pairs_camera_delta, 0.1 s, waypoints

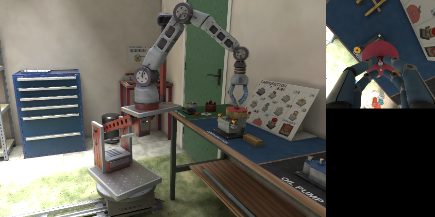R 407 -42 1331, 0 97 25, 98 5 -20, 11, tips 18 -14 146, 18 13 146, -18 14 147, -18 -13 146. Base. Camera 473, 1 -97 -25

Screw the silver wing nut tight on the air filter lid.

position x=+0 y=+14 z=+3 rotation rx=+0.0 ry=+1.9 rz=+0.5 grip=-7 thumb thumb_x=+0 thumb_y=+5 thumb_z=+0 index index_x=+0 index_y=-4 index_z=+0 middle middle_x=+0 middle_y=-6 middle_z=+0 ring ring_x=+0 ring_y=+5 ring_z=+0 | base forward=+0 left=+0 turn_left=+0.0
